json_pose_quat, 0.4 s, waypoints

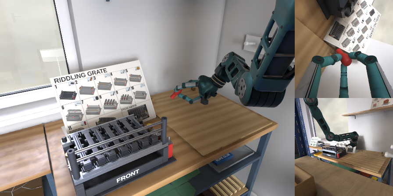R 545 46 178, 55 75 -37, 40 15 90, 24, tips 0 -15 150, 20 12 152, -19 11 153. Base. Camera -205 324 562, 87 -15 -46, -18 -98 -1
{"arm": {"position": [0.545, 0.046, 0.178], "rotation": [0.111, 0.346, 0.752, 0.550], "gripper": 0.024, "thumb": [0.000, -0.015, 0.150], "index": [0.020, 0.012, 0.152], "middle": [-0.019, 0.011, 0.153]}, "base": [0.000, 0.000, 0.000]}

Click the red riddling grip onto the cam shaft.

{"arm": {"position": [0.491, 0.070, 0.178], "rotation": [0.099, 0.170, 0.852, 0.485], "gripper": 0.010, "thumb": [0.000, -0.007, 0.146], "index": [-0.005, 0.001, 0.137], "middle": [0.006, 0.002, 0.140]}}
